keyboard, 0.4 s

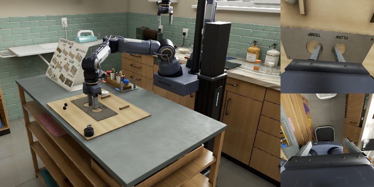R 188 197 1863, 0 100 0, 76 0 65, 110. L -244 542 1137, -1 100 0, 65 1 -76, 45. Base. Camera 563, 0 38 92, 100 -1 0

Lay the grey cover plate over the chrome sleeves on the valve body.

L> x39
